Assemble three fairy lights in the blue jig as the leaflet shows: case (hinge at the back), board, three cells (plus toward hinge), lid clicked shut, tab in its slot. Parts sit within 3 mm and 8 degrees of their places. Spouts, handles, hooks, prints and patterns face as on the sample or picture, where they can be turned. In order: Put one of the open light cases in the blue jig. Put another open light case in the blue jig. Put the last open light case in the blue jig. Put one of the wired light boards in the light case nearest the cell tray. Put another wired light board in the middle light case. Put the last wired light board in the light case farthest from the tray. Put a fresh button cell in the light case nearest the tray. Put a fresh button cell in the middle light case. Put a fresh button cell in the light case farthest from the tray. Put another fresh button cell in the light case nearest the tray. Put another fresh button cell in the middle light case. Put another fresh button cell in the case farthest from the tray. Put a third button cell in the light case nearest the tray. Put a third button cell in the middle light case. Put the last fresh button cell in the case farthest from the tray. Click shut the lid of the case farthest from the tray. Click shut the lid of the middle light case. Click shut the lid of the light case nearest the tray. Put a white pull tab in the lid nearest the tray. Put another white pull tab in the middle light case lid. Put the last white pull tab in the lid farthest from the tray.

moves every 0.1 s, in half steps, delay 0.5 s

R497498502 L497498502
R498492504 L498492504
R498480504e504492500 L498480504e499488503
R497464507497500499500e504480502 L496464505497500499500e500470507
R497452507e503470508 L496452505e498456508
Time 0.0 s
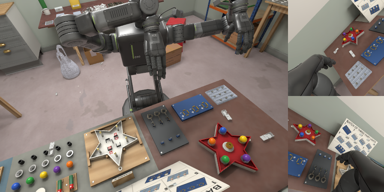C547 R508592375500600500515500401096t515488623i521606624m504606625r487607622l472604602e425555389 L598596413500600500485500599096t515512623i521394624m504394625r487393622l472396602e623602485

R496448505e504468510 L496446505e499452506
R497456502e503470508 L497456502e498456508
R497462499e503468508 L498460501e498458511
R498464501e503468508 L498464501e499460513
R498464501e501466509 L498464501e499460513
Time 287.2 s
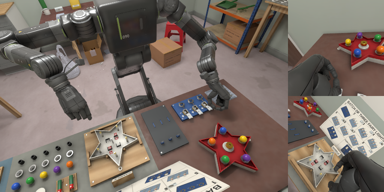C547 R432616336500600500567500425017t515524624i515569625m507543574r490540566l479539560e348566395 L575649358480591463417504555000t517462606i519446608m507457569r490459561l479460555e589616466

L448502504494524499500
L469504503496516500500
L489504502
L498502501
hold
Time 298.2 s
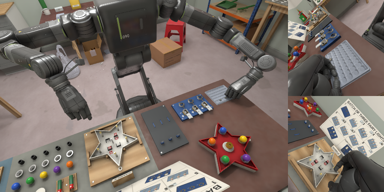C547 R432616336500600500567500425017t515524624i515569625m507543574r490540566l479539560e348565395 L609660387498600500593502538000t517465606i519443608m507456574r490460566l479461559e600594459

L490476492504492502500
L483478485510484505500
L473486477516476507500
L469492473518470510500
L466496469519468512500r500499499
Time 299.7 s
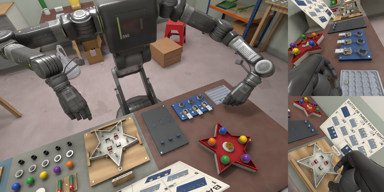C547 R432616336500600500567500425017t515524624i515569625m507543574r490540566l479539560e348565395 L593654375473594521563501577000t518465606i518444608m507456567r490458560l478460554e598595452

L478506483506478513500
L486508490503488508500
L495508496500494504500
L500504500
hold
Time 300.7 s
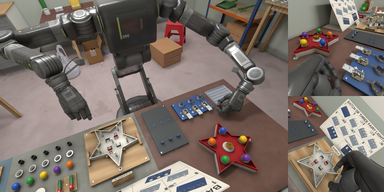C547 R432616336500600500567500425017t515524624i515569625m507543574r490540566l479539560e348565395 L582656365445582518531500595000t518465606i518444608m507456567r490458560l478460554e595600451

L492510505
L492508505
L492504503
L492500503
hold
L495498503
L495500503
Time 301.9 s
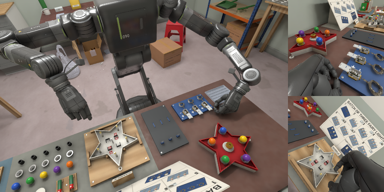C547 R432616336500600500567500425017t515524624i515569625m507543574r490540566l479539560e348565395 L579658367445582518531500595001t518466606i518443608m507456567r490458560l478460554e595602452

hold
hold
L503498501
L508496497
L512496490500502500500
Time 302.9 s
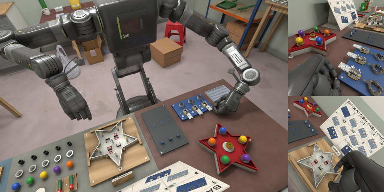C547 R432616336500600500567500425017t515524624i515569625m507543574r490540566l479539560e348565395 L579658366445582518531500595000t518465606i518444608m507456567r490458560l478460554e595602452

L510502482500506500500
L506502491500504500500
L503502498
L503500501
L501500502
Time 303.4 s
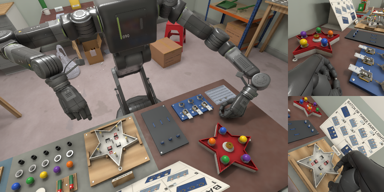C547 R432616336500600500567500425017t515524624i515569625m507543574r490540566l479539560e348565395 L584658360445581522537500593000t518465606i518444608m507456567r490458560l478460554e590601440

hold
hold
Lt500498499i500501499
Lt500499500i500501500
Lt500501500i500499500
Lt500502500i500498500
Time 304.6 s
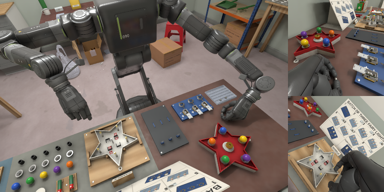C547 R432616336500600500567500425017t515524624i515569625m507543574r490540566l479539560e348565395 L585659358446581523539500592002t518467606i518442608m507456567r490458560l478460554e586599431

L501492502500498500500m499500502r500500502l500500501
L501490502500496500500r500500502l501500501
L502488503499488498500
L503490505499480498500m500500501e535502559
L503492508499472498500
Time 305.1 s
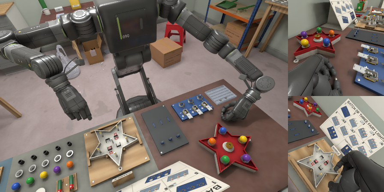C547 R432616336500600500567500425017t515524624i515569625m507543574r490540566l479539560e348565395 L585659358446581523539500592005t517467607i518439608m507457572r490460563l478461558e586599431

L503494508500466496500
L503494508500462496500
L502496506500462496500
L502496506500462496500
L502496506500460496500
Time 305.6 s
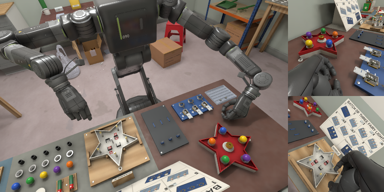C547 R432617336500600500567500425017t515524624i515569625m507543574r490540566l479539560e349565395 L585657358445582517529500596004t518467606i518439608m506457574r490460566l479461559e590600439

L500498507500460496500
L499498506500462496500
L500496504500462496500
L500496504501462494500
L499496506502460496500
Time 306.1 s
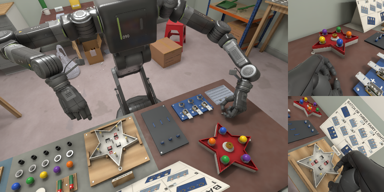C547 R432616336500600500567500425017t515524624i515569625m507543574r490540566l479539560e348566395 L586656359446584500498499600004t518467606i518438608m506457574r490460566l479461559e598599457

L500496504502460496500
L500498504502460496500
L502496503502460496500
L502496503502460496500
L502496503502460496500
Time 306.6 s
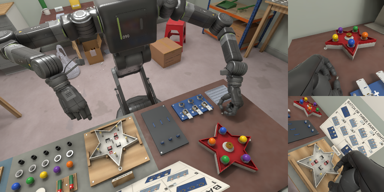C547 R432616336500600500567500425017t515524624i515569625m507543574r490540566l479539560e348566395 L586656360454587480460500592004t518467606i518438608m506457574r490460566l479461559e602593466

L501496502503460498500
L501498502503460498500e490518485
L501498502503464498500
L499496503503468498500
L499498503503474498500
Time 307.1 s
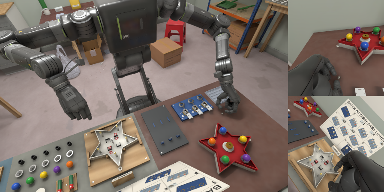C547 R432616336500600500567500425017t515524624i515569625m507543574r490540566l479539560e348566395 L587656360467589468430500572004t518467606i518438608m506457574r490460566l479461559e601596470

L498500501502482499500
L501500502502490499500
hold
L502498499
hold
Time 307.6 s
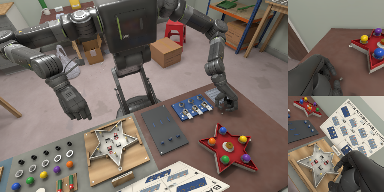C547 R432616336500600500567500425017t515524624i515569625m507543574r490540566l479539560e348566395 L587655361480590462411500545004t518467606i518438608m506457574r490460566l479461559e598601466

hold
hold
L498500497i500501499
L496504490t500498499i500503498m500500499r500499499l500500499
L494506487t500498500i500503500m500499500r500500501l500500501
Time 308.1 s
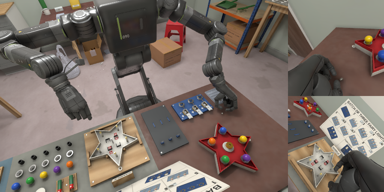C547 R432616336500600500567500425017t515524624i515569625m507543574r490540566l479539560e348566395 L587655361484591461408500539004t518467606i518438608m506457574r490460566l479461559e597603464

L493508485500498500500t500499500i500501500r499500500l500500501
L496508490t500498499i500502499m500500498r499500498l500500499
L498508497t500500501i500501500m500500501r499500500l500501500
L500506500t500501500i500502500m500500501l500501500
L501504502t500499499i500502499m500500499r500499499l500500499
Lt500499500i500501500m500500501r500500501l500499500
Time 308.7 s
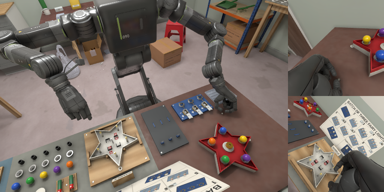C547 R432616336500600500567500425017t515524624i515569625m507543574r490540566l479539560e348566395 L586656358483591461408500539002t518466606i518441608m506457573r491460566l479461559e596604463

hold
Lt500500501i500499501l501500501
hold
Lt500499500i500503500
Lt500496500i501505500
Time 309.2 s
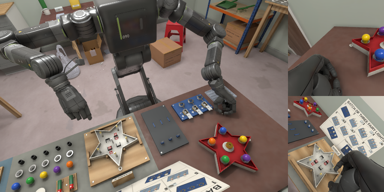C547 R432616336500600500567500425017t515524624i515569625m507543574r490540566l479539560e348566395 L586658358484591461408500539000t518465606i518442607m506457573r490460565l478461559e595606461

hold
Li501505500
Lt500501499i500501499
Lt500499498i500502498m500500498r500499498l500500499
L500496500m500500497r500500497l500500497
L500488500t500497499i500502499m500500497
L500480500m500500497r500500497
L499472503500502500500m500500497l500499498
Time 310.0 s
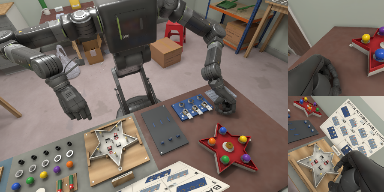C547 R432616336500600500567500425017t515524624i515569625m507543574r490540566l479539560e348566395 L586658358484591461408500538000t518462607i519446609m506457574r490460566l479461559e595606461

L496466505500506500500r500499498
L489468512500514500500
L483474518500522500500
L477484524500530500500
L472492530500536500500
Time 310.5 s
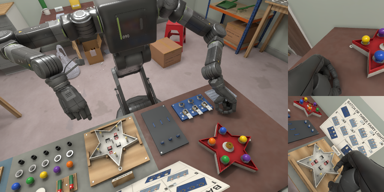C547 R432616336500600500567500425017t515524624i515569625m507543574r490540566l479539560e348566395 L586656358484591461408500538000t517462606i519446608m506457571r490460563l479461557e595605461

L468496532498540501500
L468498532499540503500e515466535
L468498532501540502500
L470496528500538500500
L473498524500532500500
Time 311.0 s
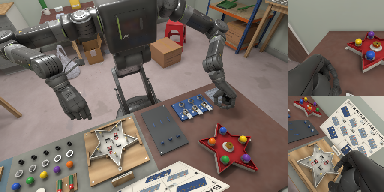C547 R432616336500600500567500425017t515524624i515569625m507543574r490540566l479539560e348566395 L582649361478591464415500552000t517462606i519446608m506457569r490460561l478460555e599600466

L480500520500526500500
L487502513500518500500
L494504506500510500500
L497504502
L498500501501500502500
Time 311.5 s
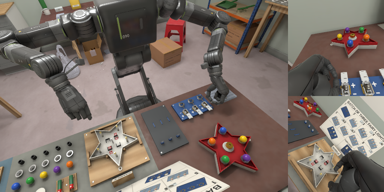C547 R432616336500600500567500425017t515524624i515569625m507543574r490540566l479539560e348565395 L573649370467591474439500579000t517462606i519446608m506457569r490460561l478460555e602593475

hold
hold
hold
L497502499
L492504498
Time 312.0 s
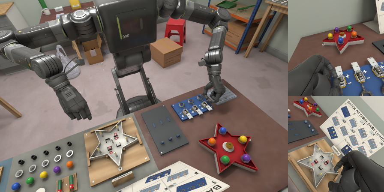C547 R432616336500600500567500425017t515524624i515569625m507543574r490540566l479539560e348565395 L570649373464591479451500587000t517462606i519446608m506457569r490460561l478460555e603590477

L486506497
L483508496
L489510498
L494512499
L500510500
L500506500
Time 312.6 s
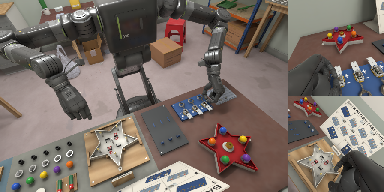C547 R432616336500600500567500425017t515524624i515569625m507543574r490540566l479539560e348565395 L569650373463591479451500587000t517462606i519446608m506457569r490460561l478460555e603591477

L502504499
L502504499
hold
L501502502
hold
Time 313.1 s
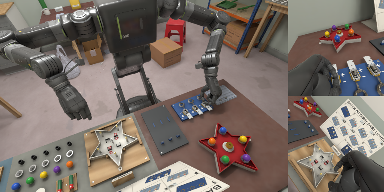C547 R432616336500600500567500425017t515524624i515569625m507543574r490540566l479539560e348565395 L566653372463591480451500587000t517462606i519446608m506457569r490460561l478460555e602593475

hold
hold
Lt501497499r500499499
Lt500499499i500501499
Lt500501500i500499500r500501500
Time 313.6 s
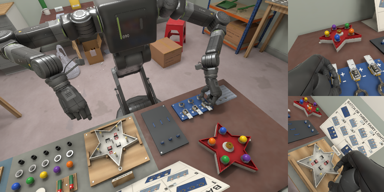C547 R432616336500600500567500425017t515524624i515569625m507543574r490540566l479539560e348565395 L566654372463591479451500587000t517462606i519446608m506457569r490460561l478460555e602594475

L500496500r500501501
L500492500t500502500i500498500
L500490500502502496500t500501500i500498500m500500502r500500502l500500501
L501490502505506490500t500499500r500500502l501501503
L499492503512510481500t500499500m500500502r500500502
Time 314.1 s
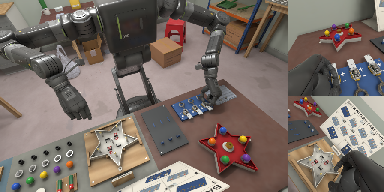C547 R432616336500600500567500425017t515524624i515569625m507543574r490540566l479539560e348565395 L566654372463591479451500587000t517462606i519446608m506457569r490459561l478460555e602594475

L499494506517514475500m500500502r500500502l501501503
L497498507518516472500m500500502r500500502
L499500506516516473500m500500502r500500502
L499502503512510481500m500500502
L498506501505504490500
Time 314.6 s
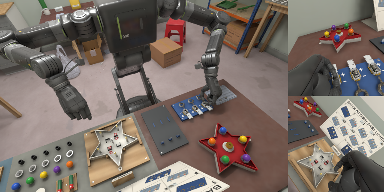C547 R432616336500600500567500425017t515524624i515569625m507543574r490540566l479539560e348565395 L567652372466592482452500588000t517464606i519444608m506457570r490460563l478460556e602593475

L501508502
L501508502500500500500
L501508502
L500508500e502498499
L500502500e502494496
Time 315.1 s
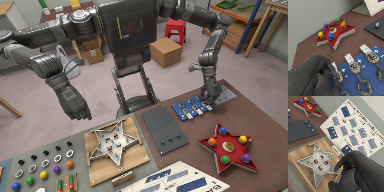C547 R432616336500600500567500425017t515524624i515569625m507543574r490540566l479539560e348565395 L567652374486599498463497593000t517463606i519443608m506457573r490460566l479461559e602593468

L500494500
L503486501497498507500
L509482499492494514500
L512484500488488522500
L512488500484484527500
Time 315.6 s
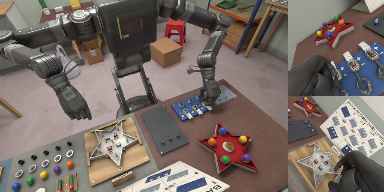C547 R432616336500600500567500425017t515524624i515569625m507543574r490540566l479539560e349565395 L567654374488599498463497593000t517463606i519444607m506457574r490460566l479461559e601594467

L514490500482486528500
L512490500483488525500
L507492500489490516500
hold
hold
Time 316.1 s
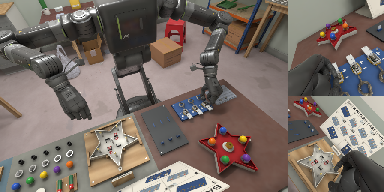C547 R432616336500600500567500425017t515524624i515569625m507543574r490540566l479539560e348566395 L568652374479597493459498591000t517463606i519444608m506457574r490460566l479461559e602592471

hold
hold
hold
L501500497
hold
